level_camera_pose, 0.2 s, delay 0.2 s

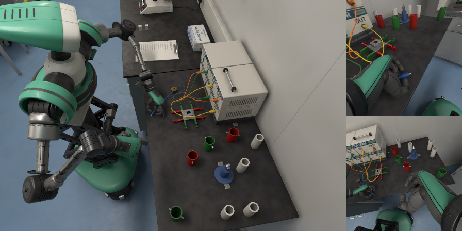R -155 748 429, -5 73 68, 92 30 -25, 14, tips 17 27 106, 17 67 108, 7 44 74, -10 40 66, -21 40 59. L -116 1020 730, -24 85 -46, -88 0 47, 13, tips 18 -27 106, 17 -67 107, 6 -43 74, -10 -41 66, -21 -39 59. Base. Camera 1016, 0 82 58, 100 1 0
R461687357495573568592530475014t500500500i500500500m500500500r500500500l500500500 L471755432476585454412500547013t500500500i500500500m500500500r500500500l500500500 B500500500

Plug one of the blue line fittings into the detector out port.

L471755432476585454412500547005t500495500i501508500l501499500
